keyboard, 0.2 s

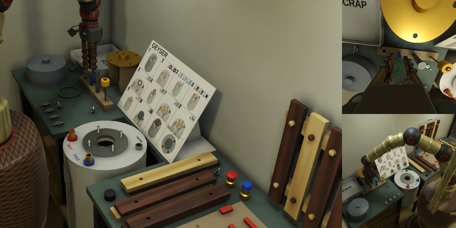R -266 870 1695, 0 100 0, 65 0 -76, 28. Base. Camera 986, 4 54 84, 100 -7 0

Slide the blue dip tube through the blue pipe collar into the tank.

> f1
